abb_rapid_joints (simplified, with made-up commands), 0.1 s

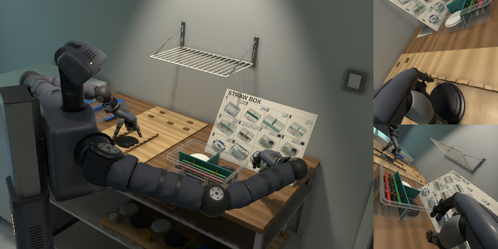R joints 71 37 -52 47 126 -82 -78, 657 -227 916, 9 49 -87, 14 86 50, 26, tips 15 26 124, 24 67 125, 6 67 125, -10 40 66, -22 39 59. L joints 93 104 -102 139 68 -50 24, 368 340 846, 1 0 -100, -95 30 -1, 71, tips 15 13 123, 15 -104 124, 7 -43 74, -10 -41 66, -21 -39 59. Torso joints 579. Base. Camera -247 -1222 1705, 46 78 -43, 87 -48 6
T_ROB_R: MoveAbsJ [70.9,37.2,-52.1,47.0,126.3,-81.8,-78.4], v10, fine, tool0;
T_ROB_R: g_MoveTo 26.1;
T_ROB_R: Set_thumb [14.6,26.2,124.3];
T_ROB_R: Set_index [23.6,67.1,125.4];
T_ROB_R: Set_middle [6.5,67.4,125.2];
T_ROB_R: Set_ring [-9.8,40.4,66.1];
T_ROB_R: Set_little [-21.7,39.4,59.5];
T_ROB_L: MoveAbsJ [92.6,104.0,-101.6,139.3,68.3,-49.6,24.1], v10, fine, tool0;
T_ROB_L: g_MoveTo 71.4;
T_ROB_L: Set_thumb [15.3,12.7,122.8];
T_ROB_L: Set_index [15.1,-104.4,124.1];
T_ROB_L: Set_middle [6.6,-43.2,74.0];
T_ROB_L: Set_ring [-9.8,-40.6,65.6];
T_ROB_L: Set_little [-21.3,-39.2,59.1];
Set_torso [578.5];
Set_base [0.0,0.0,0.0];

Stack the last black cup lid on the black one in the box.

T_ROB_R: MoveAbsJ [70.8,37.3,-52.3,47.0,126.5,-81.7,-78.6], v10, fine, tool0;
T_ROB_R: g_MoveTo 26.4;
T_ROB_R: Set_thumb [14.8,26.0,124.3];
T_ROB_R: Set_index [24.1,67.7,125.7];
T_ROB_R: Set_middle [6.5,67.8,125.2];
T_ROB_R: Set_ring [-9.8,40.6,65.8];
T_ROB_R: Set_little [-21.5,39.4,59.5];
T_ROB_L: MoveAbsJ [95.0,103.8,-105.2,139.2,66.1,-49.4,25.4], v150, fine, tool0;
T_ROB_L: g_MoveTo 71.9;
T_ROB_L: Set_thumb [15.2,13.0,123.2];
T_ROB_L: Set_index [15.1,-105.2,123.8];
T_ROB_L: Set_middle [6.6,-43.2,73.4];
T_ROB_L: Set_ring [-9.9,-40.6,64.9];
T_ROB_L: Set_little [-21.5,-39.2,58.6];
Set_torso [579.4];
